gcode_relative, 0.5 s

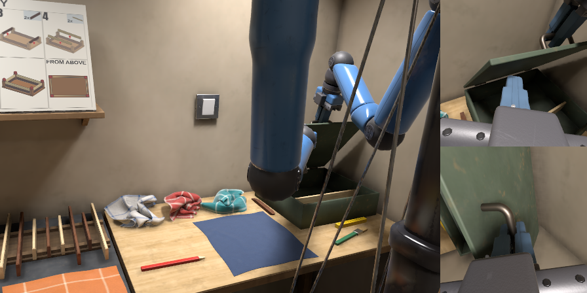R 560 -330 303, 28 0 -96, 96 -3 28, 10. L 502 -194 272, 77 -59 -22, -61 -79 0, 0. Base. Camera -424 577 549, 85 -45 -26, -45 -89 5

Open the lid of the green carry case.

T1 G91 G1 X0.0 Y0.0 Z0.0 A0.0 B0.0 C0.0 S0.0
T2 G91 G1 X2.3 Y-1.8 Z0.5 A-0.3 B-0.2 C-0.5 S0.0
